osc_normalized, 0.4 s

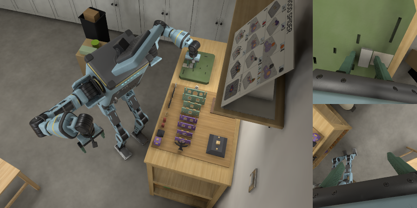R 355 -431 387, 0 0 -100, 0 -100 0, 110. L 163 600 43, 0 0 -100, -87 -49 0, 48. Base. Camera 1019 -601 1634, -41 38 -83, 69 72 -1

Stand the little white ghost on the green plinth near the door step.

[0.000, 0.000, 0.000, 0.000, 0.000, 0.000, -1.00, 0.010, -0.007, 0.109, 0.000, 0.000, 0.000, 0.13, 0.000, 0.000, 0.000]
